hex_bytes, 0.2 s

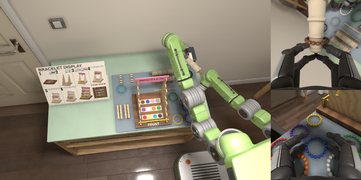R 362 1437 538, -51 63 -59, -75 0 66, 58, tips 19 -37 147, 18 37 147, -18 41 147, -18 -41 147. L 289 1162 783, 40 87 30, -70 50 -52, 30, tips 19 23 145, 18 -23 146, -18 -8 141, -18 9 142. Base. Camera 1474, 1 91 42, 100 -1 0

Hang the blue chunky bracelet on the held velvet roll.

8558007C480080080086D8008008008008008008007E580180080E801800800800800800800E1E800800800800800800800800800800800800800800800
